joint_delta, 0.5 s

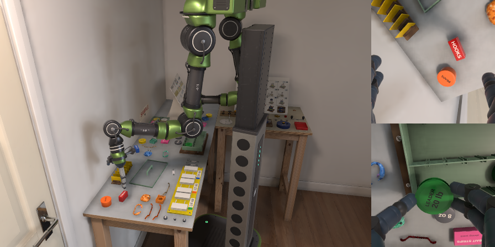R joints -13 -23 109 -41 -85 -89, 323 -240 79, 1 -1 -100, -27 96 -1, 41, tips 0 -29 145, 12 29 147, -12 29 147. L joints 42 -1 102 -20 -107 -75, 370 467 143, 30 -16 -94, -82 45 -34, 126, tips 0 75 145, 12 -74 147, -12 -74 147. Torso joints 832. Base. Camera -384 1289 893, 40 -81 -42, -90 -44 -1

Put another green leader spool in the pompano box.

R203535461551316733485t500511498i500490498m500492498 L500500501500500500500 B500500500
